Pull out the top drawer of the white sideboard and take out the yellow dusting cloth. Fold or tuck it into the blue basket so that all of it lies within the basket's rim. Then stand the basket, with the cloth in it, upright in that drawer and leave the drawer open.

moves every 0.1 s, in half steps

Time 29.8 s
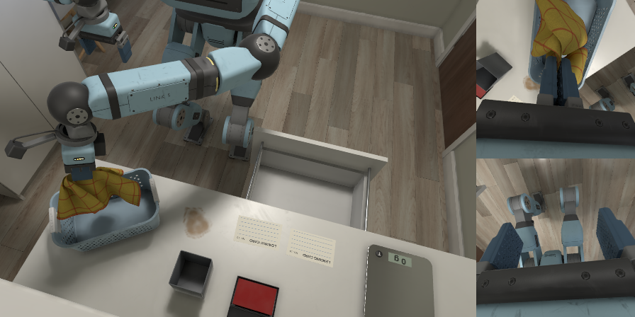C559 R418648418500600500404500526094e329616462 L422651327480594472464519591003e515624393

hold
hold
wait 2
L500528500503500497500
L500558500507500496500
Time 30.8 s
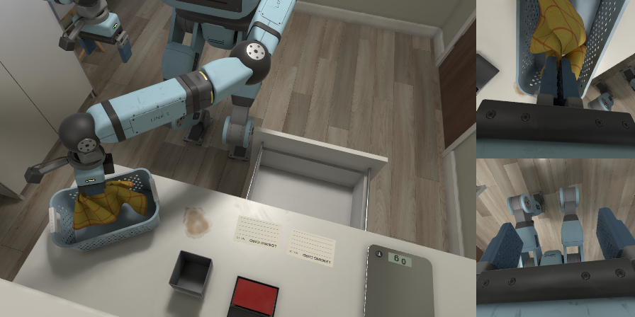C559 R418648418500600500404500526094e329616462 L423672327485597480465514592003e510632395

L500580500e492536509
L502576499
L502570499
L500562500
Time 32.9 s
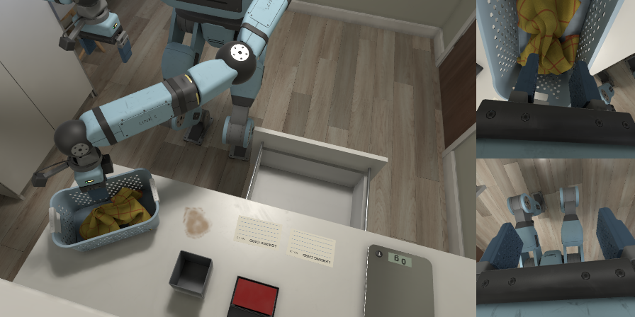C559 R418648418500600500404500526094e329616462 L419681336499599484466514593040e503635399

L471500563504498488500
L481502538
L491502518501500497500
hold
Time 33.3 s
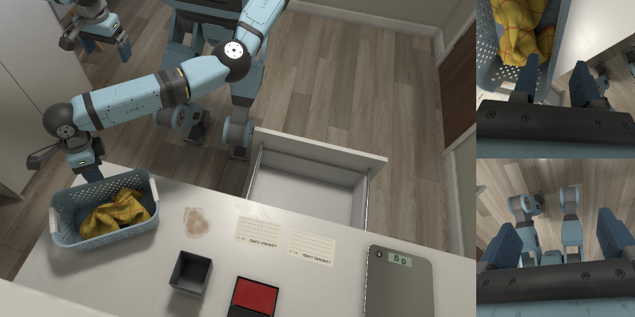C559 R418648418500600500404500526094e329616462 L414681346504599486466515593040e500635400

hold
L500500500
L500502500
L500518500
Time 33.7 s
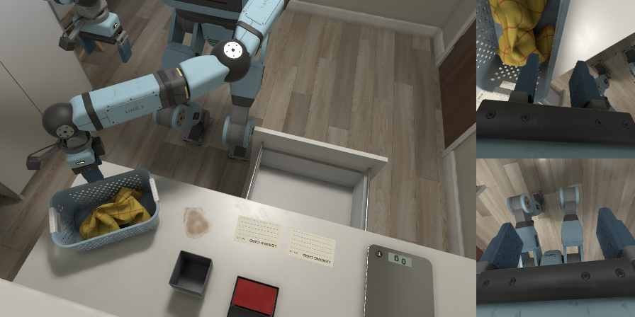C559 R418648418500600500404500526094e329616462 L414682346505599486466515593040e500635400

L500538500500498500500
L501546497
L501546497500498500500
L503544497
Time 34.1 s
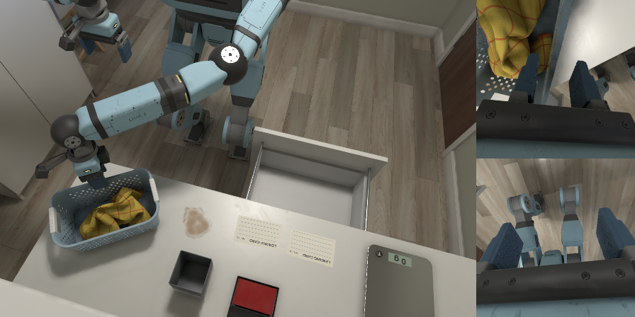C559 R418648418500600500404500526094e329616462 L414692345505599486465515592040e498639402

L503540495
L501536496
L499526498
L500514500
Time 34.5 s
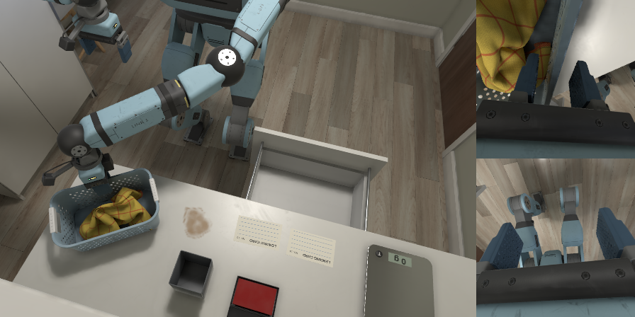C559 R418648418500600500404500526094e329616462 L415699345505599486465515592040e496643404

hold
hold
L502500499500500500460
hold
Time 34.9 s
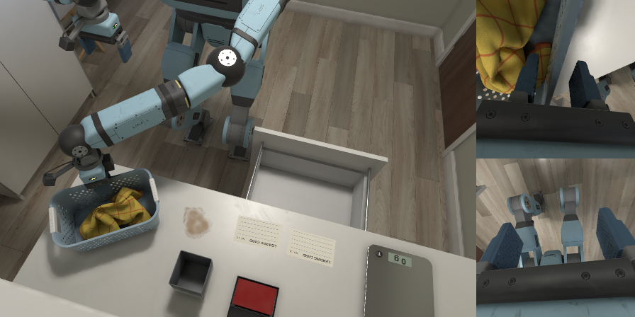C559 R418648418500600500404500526094e329616462 L415699345505599486465515592040e497643404

hold
hold
hold
hold
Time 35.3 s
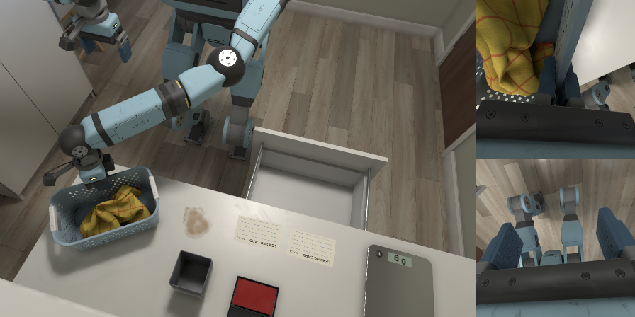C559 R418648418500600500404500526094e329616462 L415699345505599486465515592006e497643404

hold
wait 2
L500476500500502500500
L505452503500506500500
L525442506500508500500e550480468
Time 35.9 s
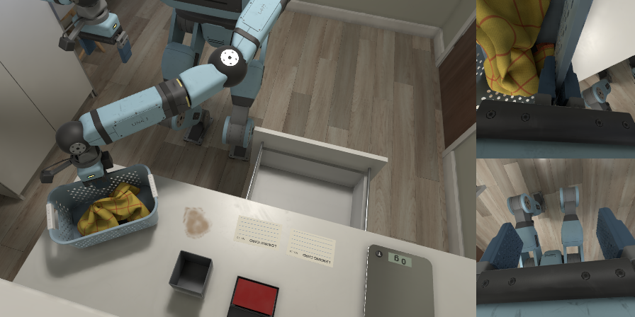C559 R418648418500600500404500526094e329616462 L415694345505599487467514593006e499641402

L549448513500510500500
L574468519500512500500
L593488526502512499500
L604498528502512499500
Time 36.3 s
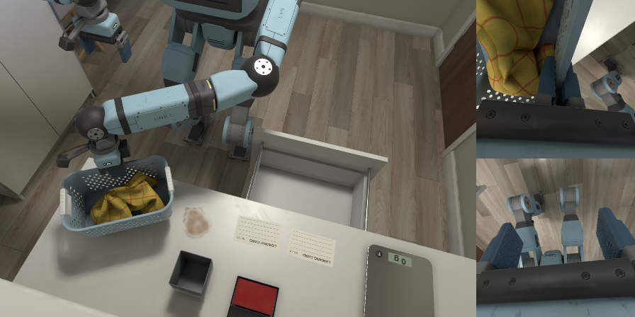C559 R418648418500600500404500526094e329616462 L430687349503599486475514596006e521642394

L605500530500512500500e625514481
L606502532500512500500e621508489
L605502530501512497500
L606500527501510497500
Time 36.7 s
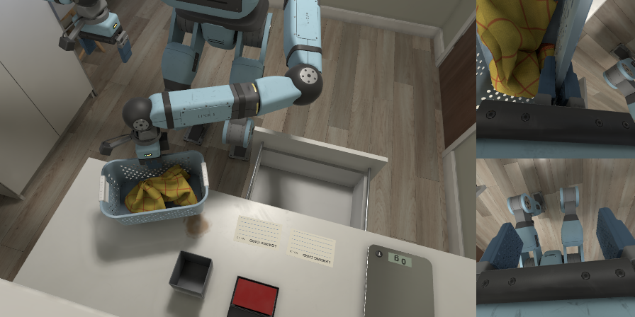C559 R418648418500600500404500526094e329616462 L453687356502599486484515598006e548645391

L606500527502510499500
L606502527502512499500
L606502525499512498500
L607502523499510498500e608488525
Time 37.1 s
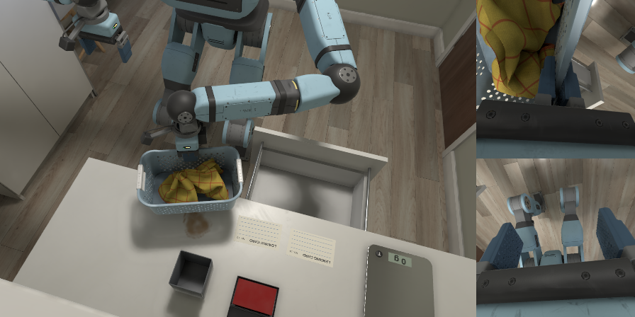C559 R418648418500600500404500526094e329616462 L477687362501599486492515599006e572646395

L606504521500510500500
L608502519500512500500
L608502519502512499500
L607504517502510499500
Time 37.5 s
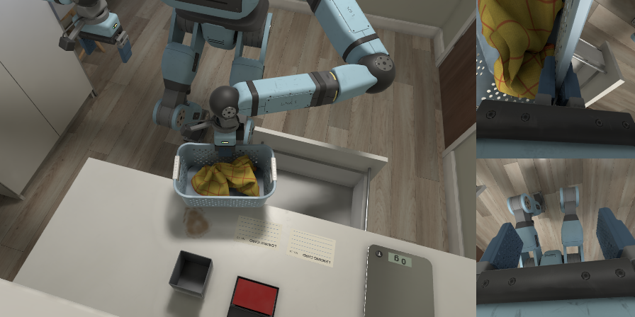C559 R418648418500600500404500526094e329616462 L500687367500599486501514599006e596643404

L606504515499510498500
L607504510499512498500
L606504508500512500500
L608504508500512500500e584468567
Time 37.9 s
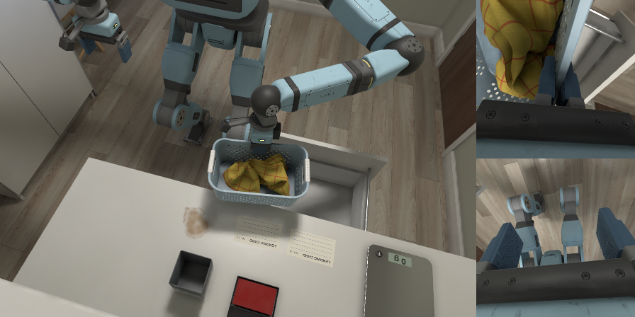C559 R418648418500600500404500526094e329616462 L524688369499599486510514599006e616639417

L608504508500512500500e576462567
L608506506500510500500
L607506504499510498500
L607504504497510499500
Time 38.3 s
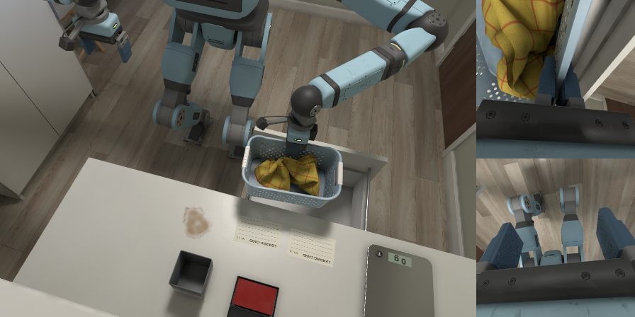C559 R418648418500600500404500526094e329616462 L548690371498599487519514597006e632632432

L603508505498510501500
L590526505500508500500
L571542503499506498500
L539544502499504498500
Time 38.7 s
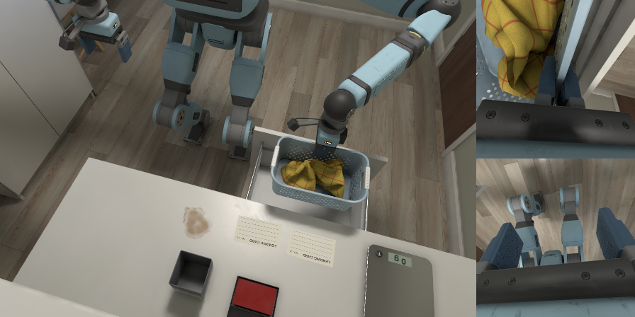C559 R418648418500600500404500526094e329616462 L568695372497599486526514596006e640627445

L513536500
L502520499
L500504500
hold
hold
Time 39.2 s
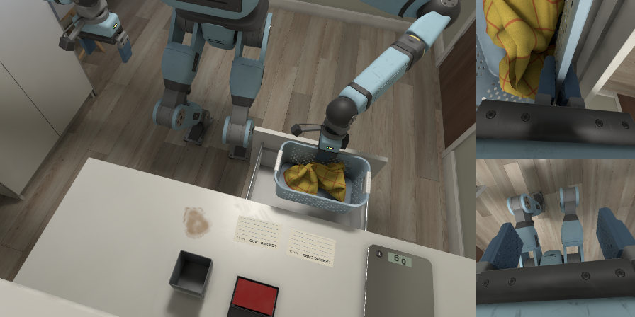C559 R418648418500600500404500526094e329616462 L570700372497599486526514596006e640627446

hold
L500526500
L500554500
L500572500
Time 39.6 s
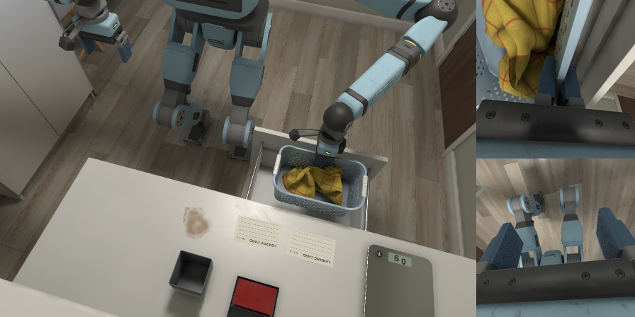C559 R418648418500600500404500526094e329616462 L570708372497599486526514595006e639629444

L499578498498500501500
L500582500
L501582502e486524484
L500582500e483526480
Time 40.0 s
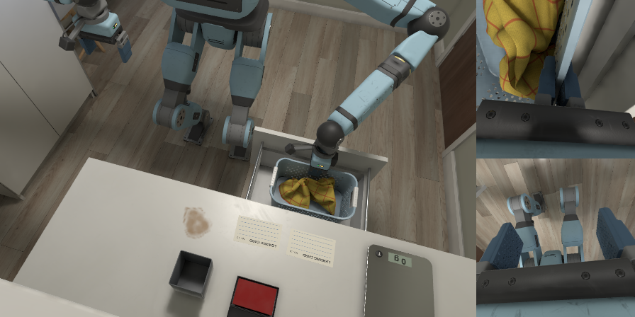C559 R418648418500600500404500526094e329616462 L570725372497599486526514595006e636636441

L499580498e481530481
L500582500
L501578502
L500562500
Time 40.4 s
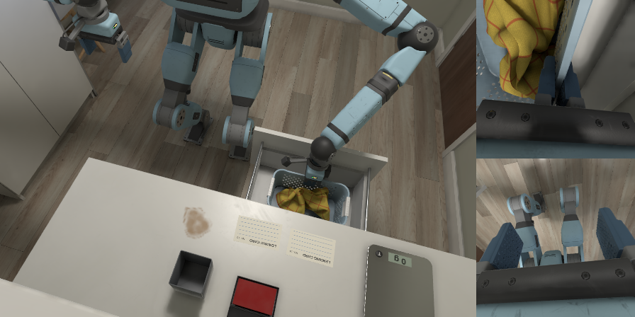C559 R418648418500600500404500526094e329616462 L570745372497599486526514595006e632643437

L500544500
L500534500
L500528500
L500526500
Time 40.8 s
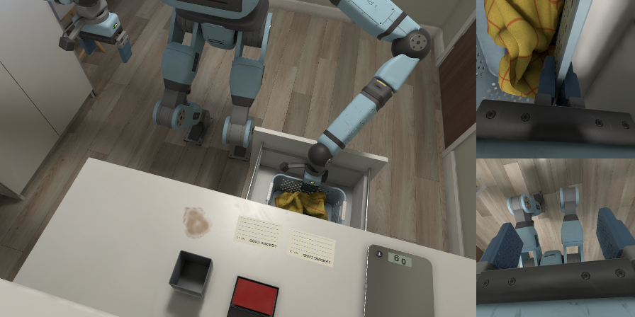C559 R418648418500600500404500526094e329616462 L570753372497599486526514595006e629648435

L500522500
L500512500
L501504502
hold
hold
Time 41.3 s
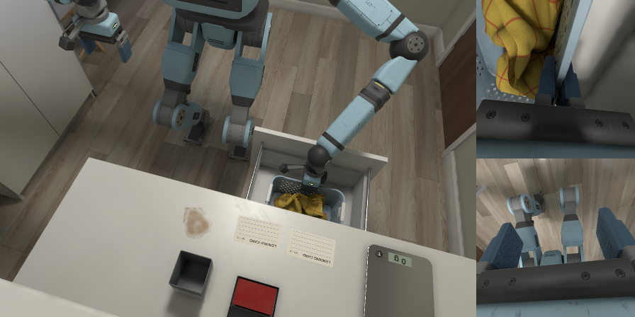C559 R418648418500600500404500526094e329616462 L570755372496599486526515595006e628649435

hold
L500500500500500500500
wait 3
L500500500500500500524
hold
hold
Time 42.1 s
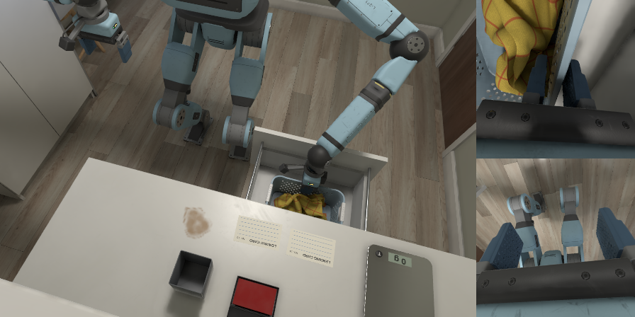C559 R418648418500600500404500526094e329616462 L570755372497599486526514595023e628649435

hold
hold
L501480504
L503452508
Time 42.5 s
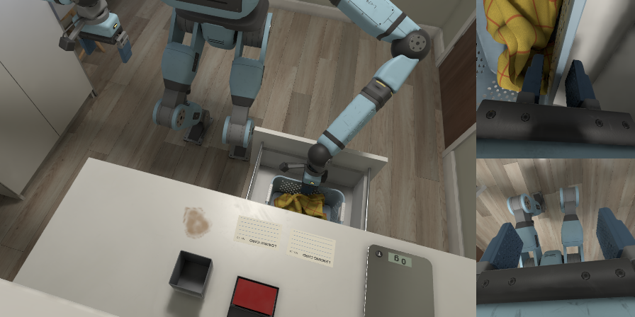C559 R418648418500600500404500526094e329616462 L570752372497599486526515595030e629648435

L503424509
L503406509
L502398506
L501396504
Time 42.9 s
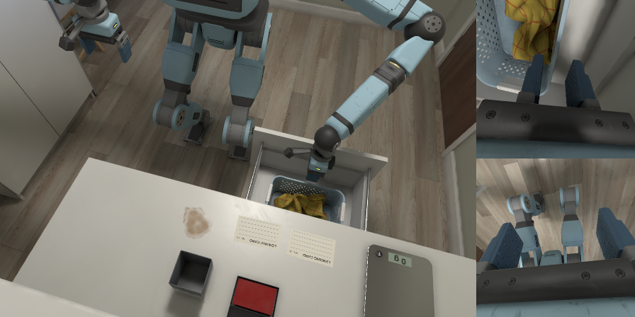C559 R418648418500600500404500526094e329616462 L570731374497599485526515595030e635639440

L508396499
L516398497503500501540
L528406495503500501540
L540414493500500500540
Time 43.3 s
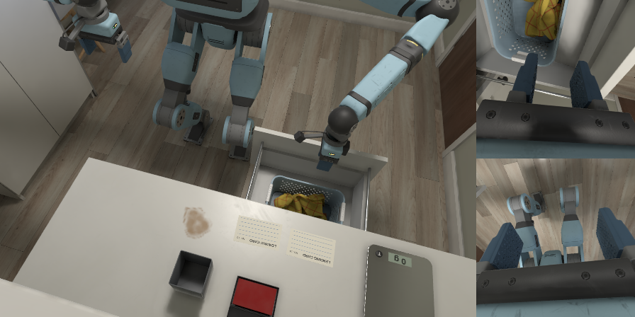C559 R418648418500600500404500526094e329616462 L574711374496599486526514595043e641629447

L538436494500500500540
L526460495500502500530
L514482497
hold
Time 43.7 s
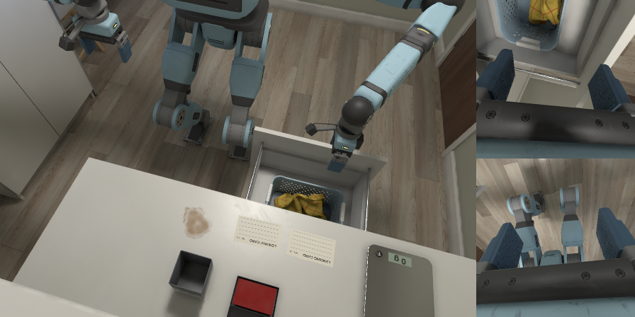C559 R418648418500600500404500526094e329616462 L580701373496599486527515595094e643624452

hold
hold
hold
hold
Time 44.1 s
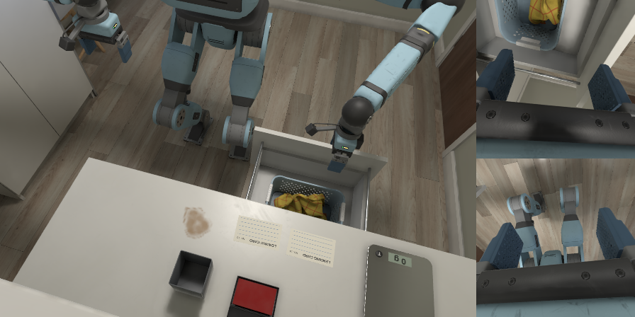C559 R418648418500600500404500526094e329616462 L580701373496599486527515595094e643624452

hold
hold
hold
hold
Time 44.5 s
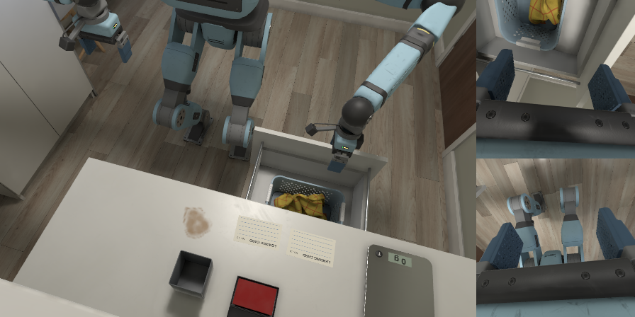C559 R418648418500600500404500526094e329616462 L580701373496599486527515595094e643624452

done
